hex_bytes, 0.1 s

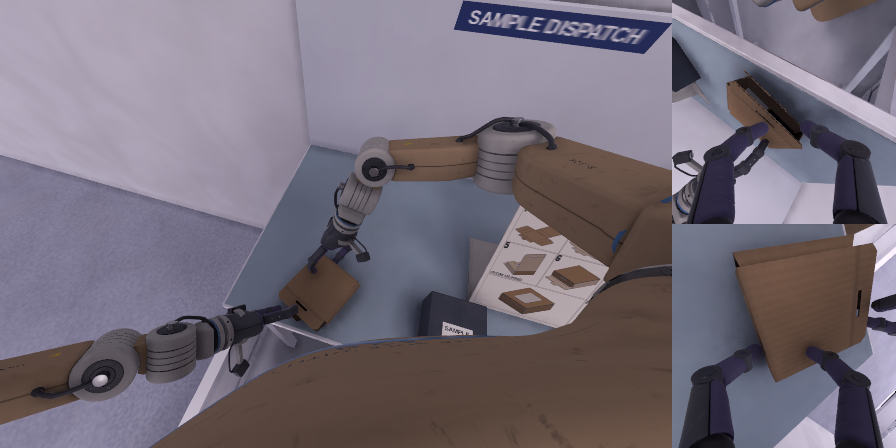R -25 604 269, -31 93 -21, -77 -37 -52, 51, tips 0 -34 146, 0 34 147. L -117 600 157, 56 69 45, -81 58 11, 36, tips 0 27 146, 0 -26 146. Base. Head -18 57. Camera 643, 0 84 54, 100 0 0

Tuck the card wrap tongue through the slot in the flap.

800800800800800800B6F80080080080080080081381484376B7ED7F4B59800800800800800800800800800800800
